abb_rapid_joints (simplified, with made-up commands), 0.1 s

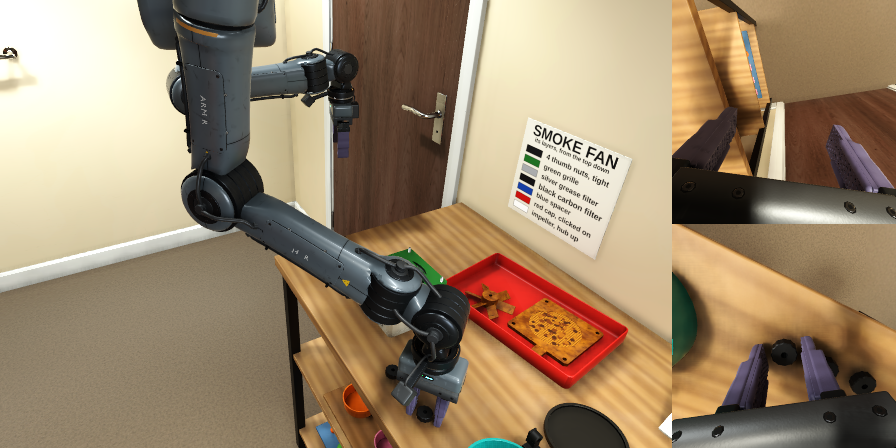R joints -12 -8 29 89 1 -75 -86, 289 -387 820, 0 0 -100, -82 57 0, 36. L joints -31 -8 14 129 5 -97 -21, 240 314 991, 0 0 -100, 0 100 0, 94. Torso joints 727. Base. Camera 89 -836 1482, 10 84 -54, 99 -12 0
T_ROB_R: MoveAbsJ [-12.4,-7.5,29.0,89.3,1.4,-74.9,-86.4], v10, fine, tool0;
T_ROB_R: g_MoveTo 36.2;
T_ROB_L: MoveAbsJ [-30.7,-7.7,14.0,128.9,5.3,-97.4,-21.2], v10, fine, tool0;
T_ROB_L: g_MoveTo 94.0;
Set_torso [726.8];
Set_base [0.0,0.0,0.0];

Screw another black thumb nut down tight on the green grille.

T_ROB_R: MoveAbsJ [-12.2,-7.4,29.1,88.1,1.3,-73.9,-86.3], v50, fine, tool0;
Set_base [0.0,0.2,0.0];
